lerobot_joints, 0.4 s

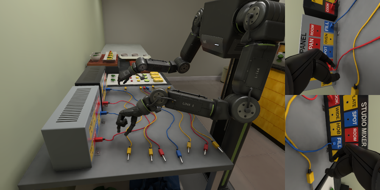R joints 9 16 -11 94 -8 -54 -18, 562 -283 61, 26 -54 -80, 92 40 2, 11, tips 13 22 105, 13 56 105, 5 36 62, -8 33 55, -18 33 50. L joints 6 17 -15 97 -1 -49 -24, 556 236 59, 38 45 -81, -82 57 -7, 11, tips 13 -23 104, 13 -56 106, 6 -36 63, -9 -34 56, -18 -32 50. Torso joints 876. Base. Camera 542 731 460, -11 -89 -44, -99 11 2
{"right_j1.pos": 8.7, "right_j2.pos": 15.8, "right_j3.pos": -11.2, "right_j4.pos": 94.4, "right_j5.pos": -7.9, "right_j6.pos": -54.3, "right_j7.pos": -17.9, "right_grip.pos": 14, "right_thumb_x.pos": 12.9, "right_thumb_y.pos": 22.5, "right_thumb_z.pos": 104.5, "right_index_x.pos": 12.7, "right_index_y.pos": 56.5, "right_index_z.pos": 105.3, "right_middle_x.pos": 5.2, "right_middle_y.pos": 36.3, "right_middle_z.pos": 62.0, "right_ring_x.pos": -8.3, "right_ring_y.pos": 33.3, "right_ring_z.pos": 55.3, "right_little_x.pos": -18.0, "right_little_y.pos": 33.0, "right_little_z.pos": 49.9, "left_j1.pos": 6.2, "left_j2.pos": 17.2, "left_j3.pos": -14.8, "left_j4.pos": 97.5, "left_j5.pos": -0.7, "left_j6.pos": -48.8, "left_j7.pos": -23.7, "left_grip.pos": 13, "left_thumb_x.pos": 12.7, "left_thumb_y.pos": -23.0, "left_thumb_z.pos": 104.4, "left_index_x.pos": 12.9, "left_index_y.pos": -56.4, "left_index_z.pos": 105.6, "left_middle_x.pos": 5.6, "left_middle_y.pos": -36.3, "left_middle_z.pos": 62.7, "left_ring_x.pos": -8.5, "left_ring_y.pos": -33.5, "left_ring_z.pos": 55.6, "left_little_x.pos": -17.7, "left_little_y.pos": -32.3, "left_little_z.pos": 50.1, "t1.pos": 876.4, "forward.pos": 0.0, "left.pos": 0.0, "turn_left.pos": 0.0}

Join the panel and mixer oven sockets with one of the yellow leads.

{"right_j1.pos": 8.8, "right_j2.pos": 11.2, "right_j3.pos": -10.7, "right_j4.pos": 92.2, "right_j5.pos": -24.2, "right_j6.pos": -63.5, "right_j7.pos": 1.3, "right_grip.pos": 13, "right_thumb_x.pos": 13.2, "right_thumb_y.pos": 22.8, "right_thumb_z.pos": 104.5, "right_index_x.pos": 12.3, "right_index_y.pos": 55.4, "right_index_z.pos": 105.2, "right_middle_x.pos": 4.8, "right_middle_y.pos": 35.6, "right_middle_z.pos": 61.7, "right_ring_x.pos": -8.4, "right_ring_y.pos": 33.4, "right_ring_z.pos": 54.7, "right_little_x.pos": -17.9, "right_little_y.pos": 33.0, "right_little_z.pos": 50.0, "left_j1.pos": 2.9, "left_j2.pos": 13.7, "left_j3.pos": -7.4, "left_j4.pos": 97.7, "left_j5.pos": -10.7, "left_j6.pos": -53.9, "left_j7.pos": -15.6, "left_grip.pos": 14, "left_thumb_x.pos": 12.6, "left_thumb_y.pos": -23.1, "left_thumb_z.pos": 104.4, "left_index_x.pos": 12.0, "left_index_y.pos": -56.6, "left_index_z.pos": 105.6, "left_middle_x.pos": 5.6, "left_middle_y.pos": -36.3, "left_middle_z.pos": 62.9, "left_ring_x.pos": -8.6, "left_ring_y.pos": -34.0, "left_ring_z.pos": 55.0, "left_little_x.pos": -18.1, "left_little_y.pos": -32.4, "left_little_z.pos": 49.3, "t1.pos": 876.7, "forward.pos": 0.2, "left.pos": 0.0, "turn_left.pos": 0.0}
